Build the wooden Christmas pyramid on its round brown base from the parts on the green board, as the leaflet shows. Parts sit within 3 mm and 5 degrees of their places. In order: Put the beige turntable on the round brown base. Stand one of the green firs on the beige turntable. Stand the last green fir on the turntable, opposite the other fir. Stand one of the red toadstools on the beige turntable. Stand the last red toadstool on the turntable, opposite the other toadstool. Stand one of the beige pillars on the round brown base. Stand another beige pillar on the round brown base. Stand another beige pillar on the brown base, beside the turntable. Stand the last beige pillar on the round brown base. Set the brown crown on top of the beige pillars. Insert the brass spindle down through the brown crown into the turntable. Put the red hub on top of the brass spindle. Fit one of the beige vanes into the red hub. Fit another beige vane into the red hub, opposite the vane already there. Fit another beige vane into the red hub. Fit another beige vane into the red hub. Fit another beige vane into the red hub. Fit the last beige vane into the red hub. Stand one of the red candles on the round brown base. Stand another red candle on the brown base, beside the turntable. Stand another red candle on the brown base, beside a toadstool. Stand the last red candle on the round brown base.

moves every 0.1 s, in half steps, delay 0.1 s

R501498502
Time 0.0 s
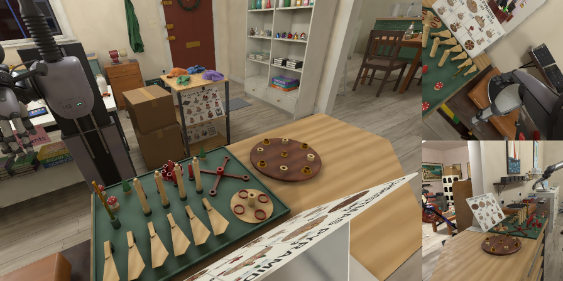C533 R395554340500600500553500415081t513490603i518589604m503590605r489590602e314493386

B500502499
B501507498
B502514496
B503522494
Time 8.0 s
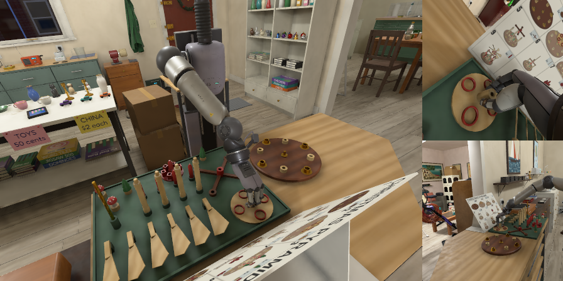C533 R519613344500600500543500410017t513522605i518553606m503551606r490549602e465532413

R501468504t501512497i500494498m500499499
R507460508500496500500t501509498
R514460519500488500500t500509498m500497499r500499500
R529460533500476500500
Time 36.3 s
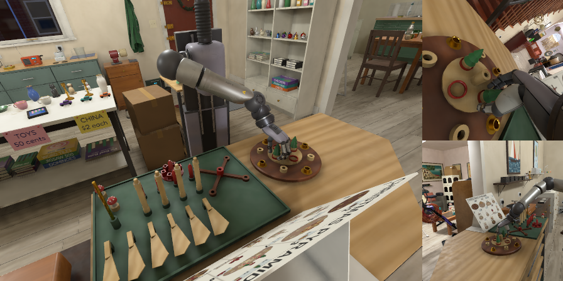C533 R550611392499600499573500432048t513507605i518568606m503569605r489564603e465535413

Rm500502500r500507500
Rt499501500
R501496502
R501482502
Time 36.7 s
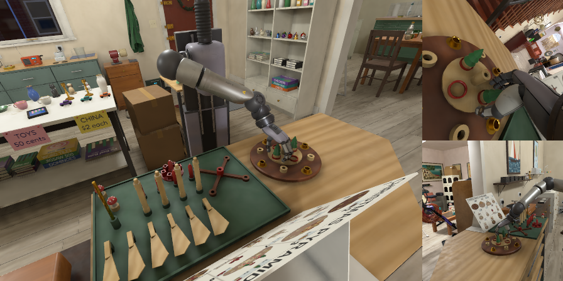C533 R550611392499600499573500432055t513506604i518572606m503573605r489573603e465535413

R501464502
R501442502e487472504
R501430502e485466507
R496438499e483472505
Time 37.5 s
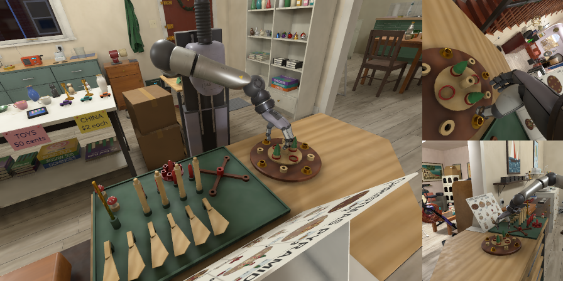C533 R546597390499600498573499432054t512506604i518572606m503573605r489573603e457526414

R387456457e390484509
R369452454e376488517
R361452455502502499500e368498526
R355454456e369504536
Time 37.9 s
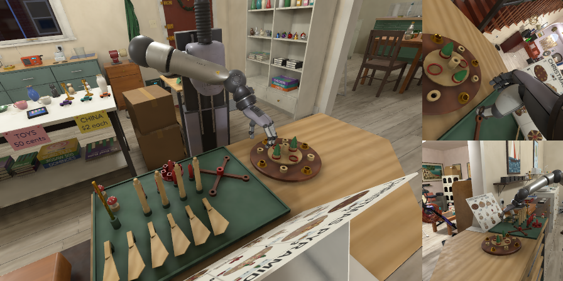C533 R527589383500600498573499432054t512506604i518572606m503573605r489573603e436524417

R352458459e374510545
R351464464501502502500e380520551
R350470466
R348478469501504502500
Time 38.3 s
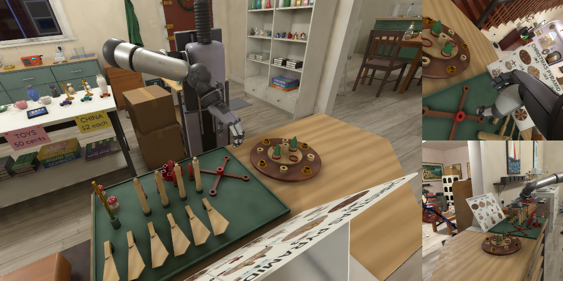C533 R500582375500600499572499431054t512506604i518572606m503573605r489573603e414527425

R346486469502504501500
R347496471502506499500
R348508469500506500500
R350522466501506502500
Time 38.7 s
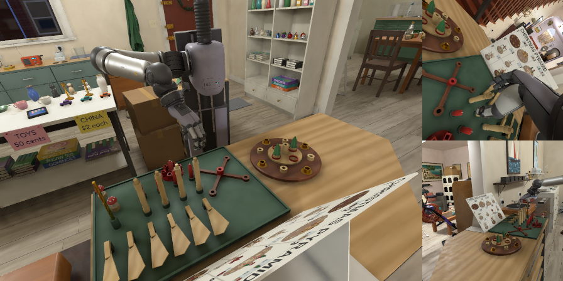C533 R473580370501600500571500429054t512506604i518572606m503573605r489573603e399533437

R353534463501506502500
R357546458501506502500
R362554452
R370564443501504502500e496530499
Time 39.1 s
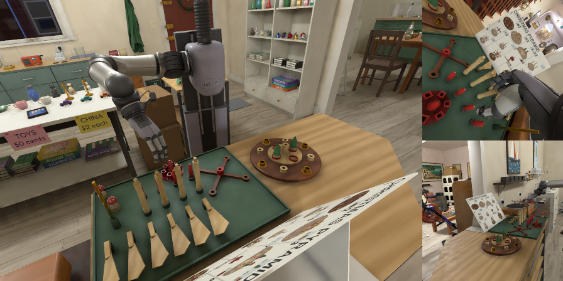C533 R447586363501600500568500427054t512506604i518572606m503573605r489573603e393540443

R379568439e509520483
R394566440e517518474
R412558445
R437546457
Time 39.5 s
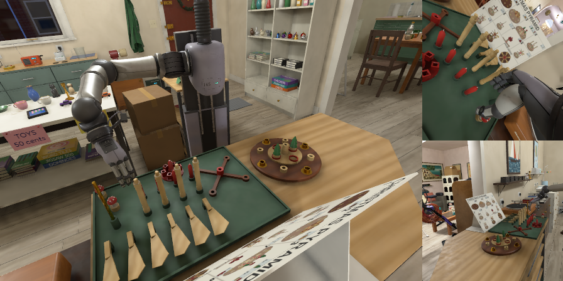C533 R426598353500600501567500426054t512506604i518572606m503573605r489573603e395543439

R457536469
R475524480
R486516488
R494508495498500501500
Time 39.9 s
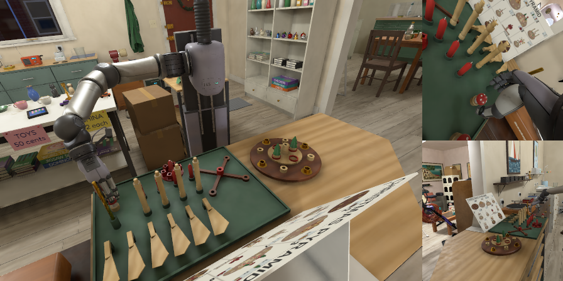C533 R419605347500600501567500426054t512506604i518572606m503573605r489573603e399545435

hold
hold
hold
hold
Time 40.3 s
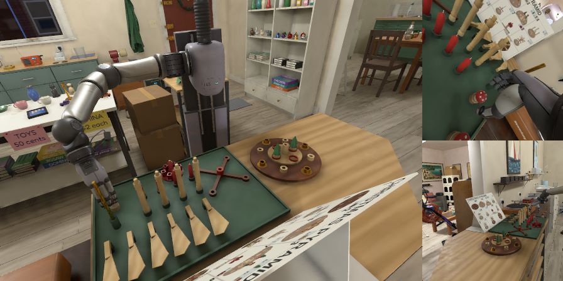C533 R418605347500600500567500426054t512506604i518572606m503573605r489573603e399545435

hold
R502498501
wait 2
R502512501t500506500i500497499m500495500r500495500
R502528501
R502542501t500506500i500496500m500495500
R502544501t500505500i500495500m500495500r500495500
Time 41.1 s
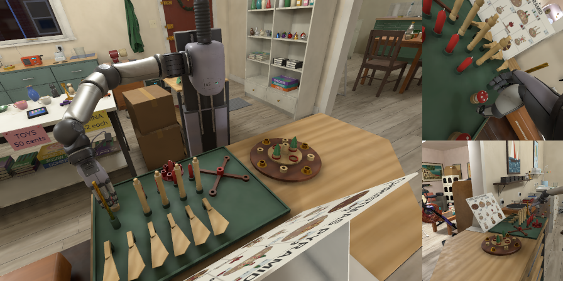C533 R418608347500600500567500426046t512511604i518570605m503569605r489569603e399547434

R502540501t500504500i500495500m500495500r500495500
R502532501t500504500i500495500m500495500r500495500
R502522501t500504500i500495500m500495500r500494500
R502512501i500496500m500495500r500494500
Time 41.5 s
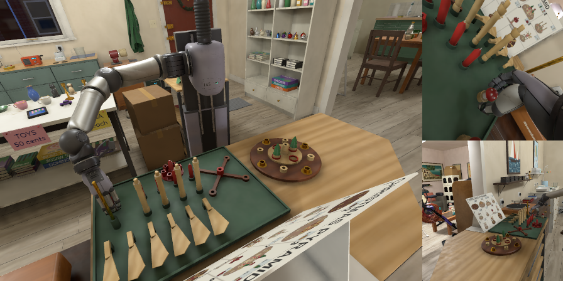C533 R418616347500600500567500426036t513515604i518564605m503563605r489564603e401549433

Rt500503500i500495500m500495500r500494500
R501500502t500503500i500495500m500495500r500494500
Rt500504500m500495500r500494500
Rt500504500i500495500m500495500r500494500
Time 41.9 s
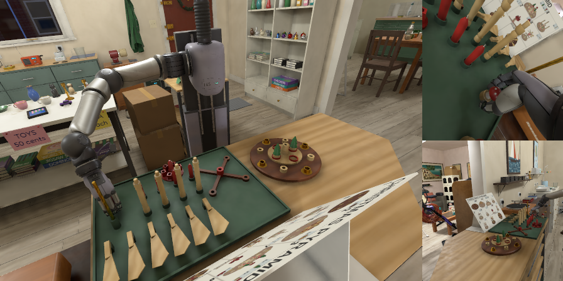C533 R418617347500600500567500426026t513519604i518558605m503557605r489556603e401549432

Rt500504500i500496500m500495500r500494499
Rt500504500i500495500m500495500r500494499
Rt500499500i500495500m500499500r500494500
R502496501t500502500i500499500m500499500r500498500
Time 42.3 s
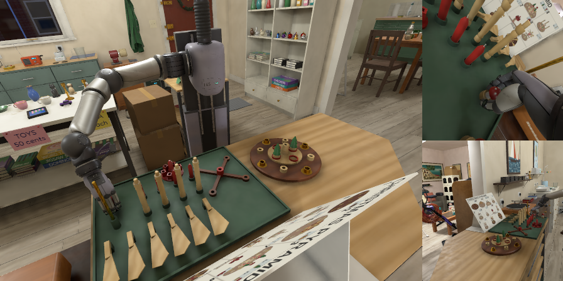C533 R418617347500600500567500426019t513521605i518554605m503553606r489549602e401549432

R502482501t500507498i499498499m500498499
R503464503i499499499
R516436510500496500500t501508498i500497499m501497499r500499500
R532414517500492500500i500496499m501496499
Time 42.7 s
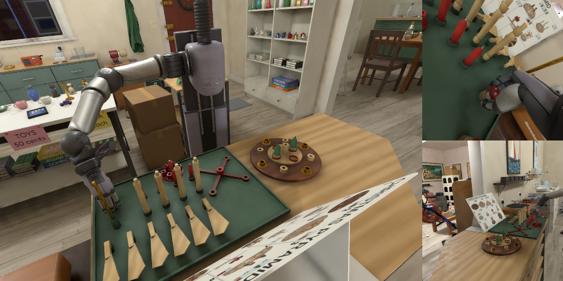C533 R419613347500600500567500426018t513523604i517554605m503553606r489548602e400547434

R559400528500484500500t500506499
R583398538500478500500
R603402544500472500500
R614410545500470500500e499478504
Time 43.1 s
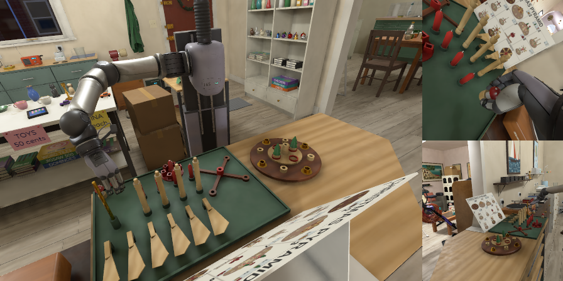C533 R429597351500600500574500433018t513522604i518554605m504552606r489546602e397541438

R624422542502468499500
R629432538502466499500
R635442532502464499500
R640452528500462500500
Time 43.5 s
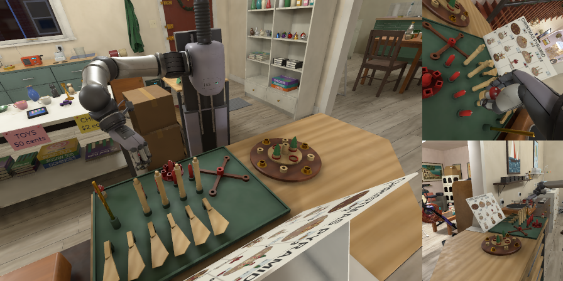C533 R450584358500600500586500448018t513522604i518553605m504552606r489546602e400536435

R643466523500464500500
R646478520500464500500e567480446
R649494517499466498500
R649508517499466498500
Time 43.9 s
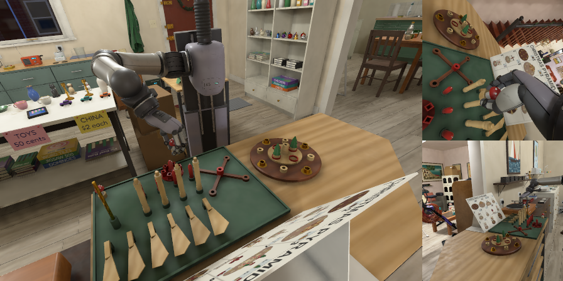C533 R475578362499600500595501469018t513522604i518553605m504552606r489546602e411532426

R650522519499468498500
R647530522500470500500
R646540527500472500500e597516456
R643544532500476500500e599522461
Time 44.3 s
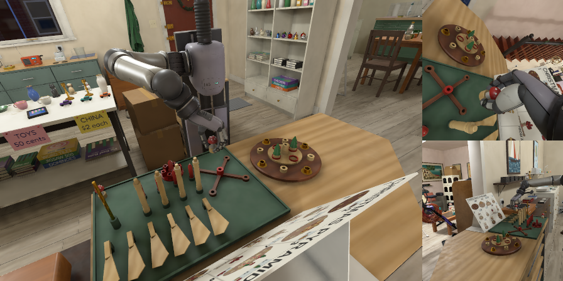C533 R501582365499600500599501487018t513522604i518553605m504552606r489546602e428532417

R643550536499478498500
R640552541499480498500
R640554547499482498500
R637556552498484501500
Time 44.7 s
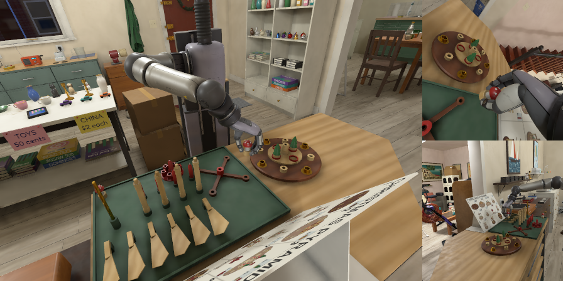C533 R525591371500600501600500501018t513522604i518553605m504552606r489546602e446537411

R635556557498486501500
R629554559499486498500e606542503
R616550557499490498500
R597544552499492498500
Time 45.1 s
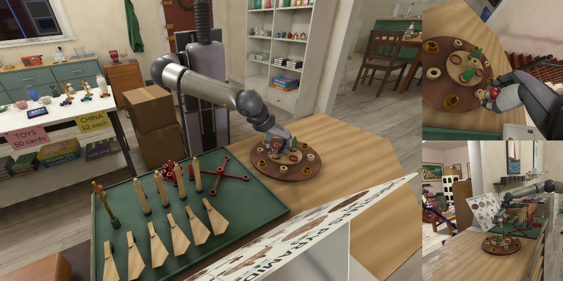C533 R549601380500600501599500510018t513522604i518553605m504552606r489546602e465543412

R573534540
R551524530
R533516519
R521512513
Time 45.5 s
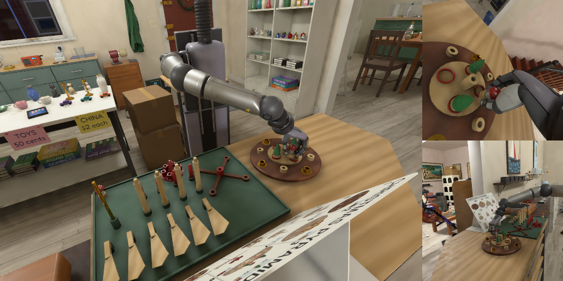C533 R561607386500600500599500513018t513522604i518553605m504552606r489546602e475546414

R511508507
hold
hold
hold
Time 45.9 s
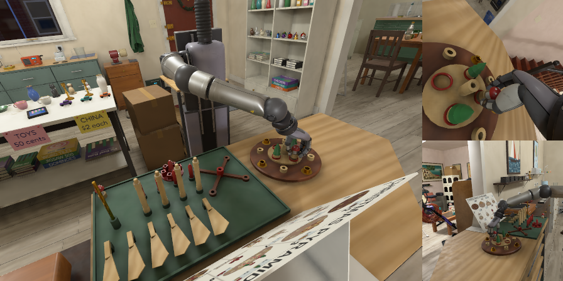C533 R563608388500600500599500513018t513522604i518553605m504552606r489546602e476547414

hold
hold
R499498502
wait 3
R501498502498500501500
R501500504
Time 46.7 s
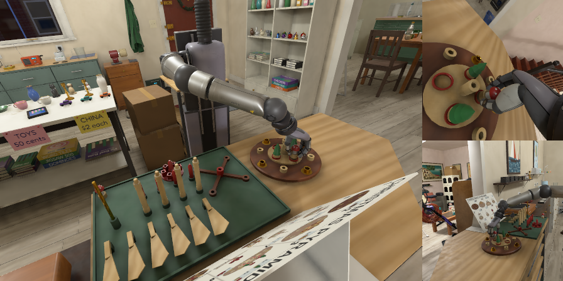C533 R563608388500600500599500513018t513522604i518553605m504552606r489546602e476547414

R503502503496500501500
R503504503498500501500
R501504502
R501508502
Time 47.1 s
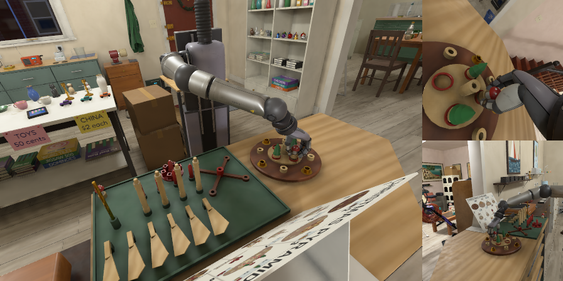C533 R563609388500600499599501513018t513522604i518553605m504552606r489546602e476547415

R499508502
R501508502
R498506501
R498504501
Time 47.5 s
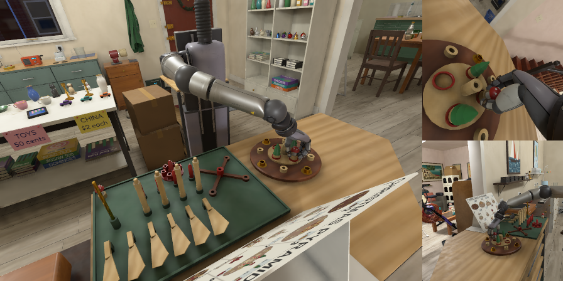C533 R563610388500600499599500513018t513522604i518553605m504552606r489546602e477548415

R498502501
R498502501
hold
hold
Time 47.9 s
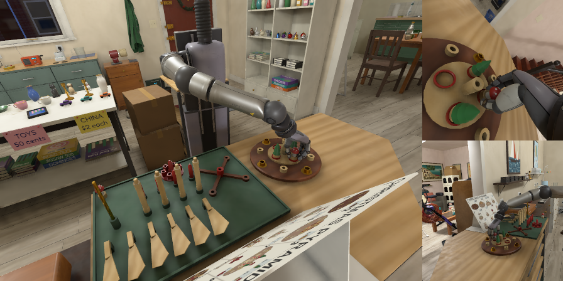C533 R563611388500600499599500513018t513522604i518553605m504552606r489546602e476548414

hold
Rt500505499i500498499m500497498
Rt500502500i500499500m500499500
Rt500499500i500501500m500501500r500501500
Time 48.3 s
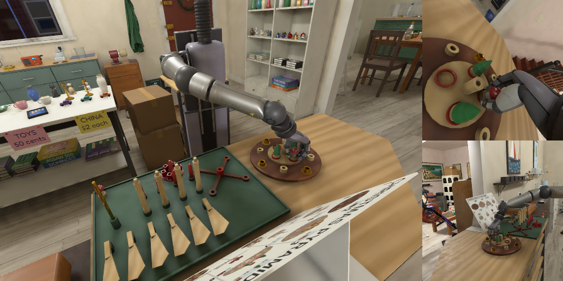C533 R563611388500600499599500513019t513522604i518554605m503552606r489546602e476548414

Rt500498500i500502500m500502500r500503500
Rt500497500i500504500m500504500r500504500
Rt500496500i500505500m500505500r500505500
Rt500489500i500512500m500514500r500516500
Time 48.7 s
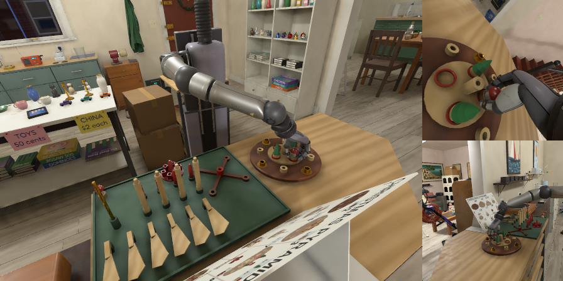C533 R563611387500600499599500513025t513519605i518557605m503556606r489550602e476548414

Rt500486500i500515500m500515500r500522500
Rt500489500m500514499r500518500
Rr500511500
hold
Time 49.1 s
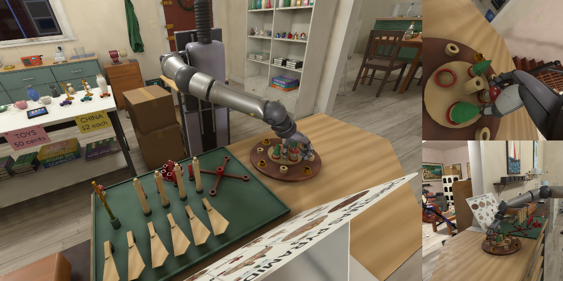C533 R563611388500600499599500513053t513506605i518572605m503572605r489571602e476548414

Rm500501500
R501494502
R501480502
R501462502
R501446502t500501500
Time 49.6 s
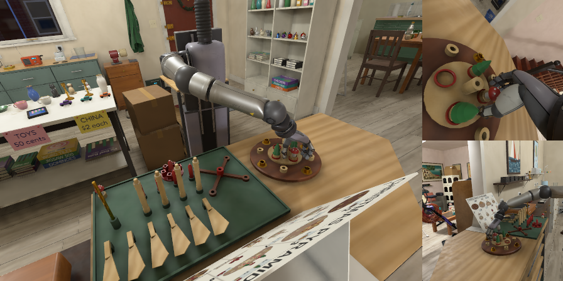C533 R563610388500600499599501513055t513505605i518572605m503573605r489573602e476546414

R497442503
R485448500
R467458493
R437460484e435480484
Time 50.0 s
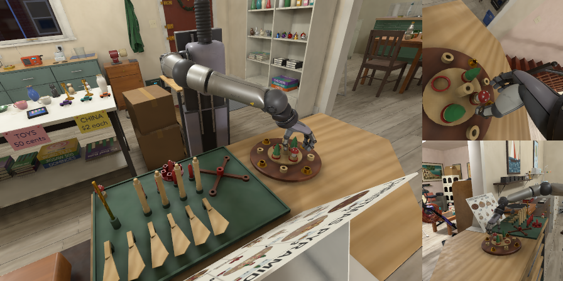C533 R562601387500600499599501513054t513506605i518572605m503573605r489573602e473541414

R409458476e411476483
R381452467500504500500e387470486
R363446462500506500500e375462496
R354446461500510500500e370470504
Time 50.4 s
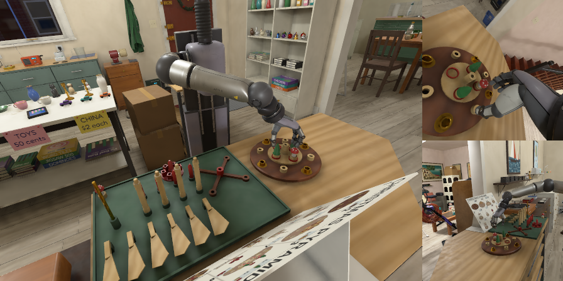C533 R546593383500600498599500511054t513506605i518572605m503573605r489573602e455535411

R350450462502512499500
R348454463502516501500
R347458463502516501500
R347462463501518502500
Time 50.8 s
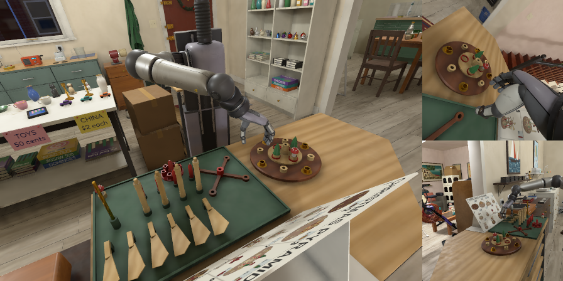C533 R519585376500600499600500504054t513506605i518572605m503573605r489573602e433532415

R347468465501520502500
R345476466501522502500e401508547
R346482468502524501500e408516549
R345492470502526499500e415520551
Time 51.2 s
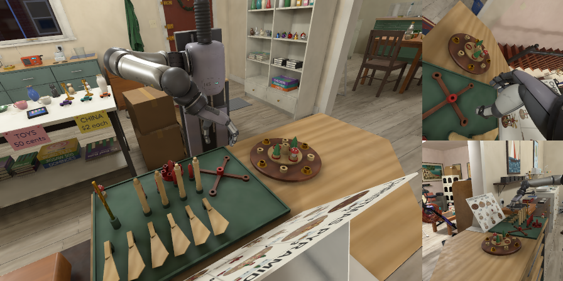C533 R492580369500600499600500491054t513506605i518572605m503573605r489573602e415532423

R345500472500528500500e422522553
R346512476501530502500
R347520478501530502500
R348530482501530502500
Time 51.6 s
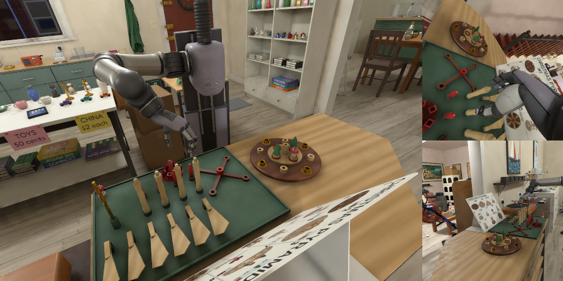C533 R465580364500600500597500474054t513506605i518572605m503573605r489573602e402536432

R351538483500530500500
R351546485500532500500
R354552486500532500500
R357558489501530502500
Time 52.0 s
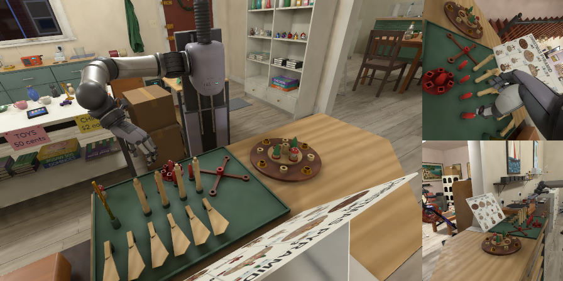C533 R438587361501600500590499457054t513506605i518572605m503573605r489573602e395541441

R359564491501526502500
R372562493501522502500
R389556494501518502500
R417544496499514502500
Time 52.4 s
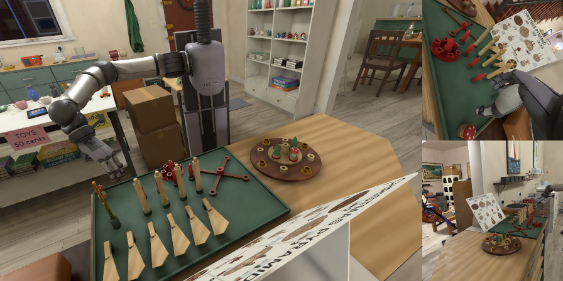C533 R414598360500600500582500443054t513506605i518572605m503573605r489573602e392545443

R441534497498510501500
R462524499
R479518500500504500500
R492510500
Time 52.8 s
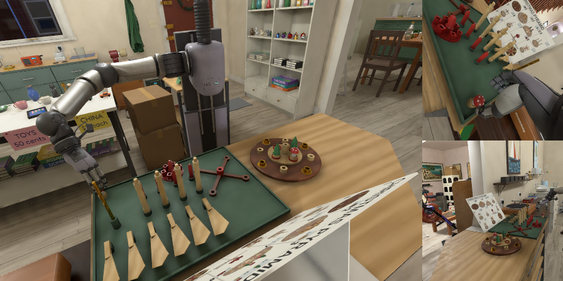C533 R403604359501600500579499439054t513506605i518572605m503573605r489573602e393546443

hold
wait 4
R504498501
hold
hold
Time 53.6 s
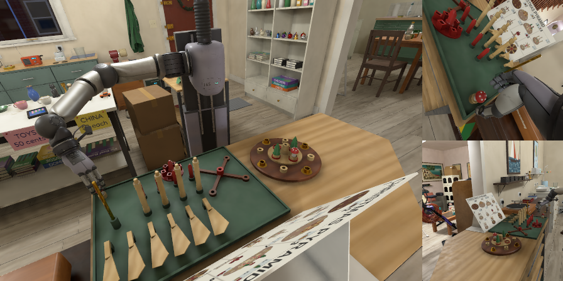C533 R403605359500600500579500438054t513506605i518572605m503573605r489573602e393546443

hold
R502512501t500504500i500496500m500496500r500496500
R502528501i500495500m500495500r500495500
R502542501t500504500i500495500m500495500
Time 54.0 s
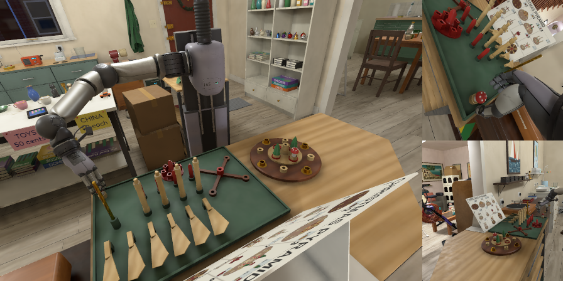C533 R403607359500600500579500438049t513508605i518569605m503570605r489570602e393547442

R501546502t500504500i500495500m500495500r500495500
R501542502t500504500i500495500m500495500r500495500
R501532502t500504500i500495500m500495500r500495500
R502522501t500504500i500495500m500495500r500495500
